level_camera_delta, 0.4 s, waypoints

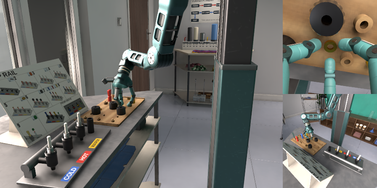R -101 407 1186, 0 100 0, 57 0 82, 32, tips 0 -24 153, 21 12 152, -21 12 152. Base. Camera 439, -1 29 96, 100 3 0

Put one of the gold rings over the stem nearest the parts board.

R500509500500500500500t500501500i500500500m500500500
